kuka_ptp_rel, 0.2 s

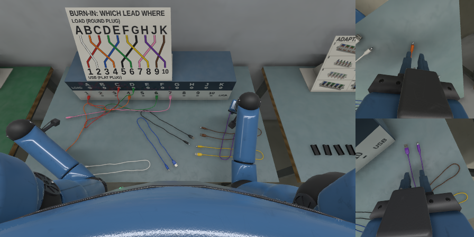R joints 7 2 113 -6 -94 14, 508 -292 91, 34 -15 -93, -39 -92 0, 26. L joints 52 8 104 -5 -104 89, 324 564 70, 1 16 -99, 61 78 13, 21. Torso joints 696. Base. Head 0 62. Camera 94 0 803, 47 0 -88, 0 -100 0

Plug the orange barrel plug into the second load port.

R: PTP_REL {A1 0.08, A2 -0.02, A3 0.02, A4 0.05, A5 0.02, A6 -0.06}
L: PTP_REL {A1 0.45, A2 0.55, A3 -0.69, A4 0.06, A5 0.21, A6 -0.41}
SET_base({forward 0.0, left -6.4, turn_left 0.00})
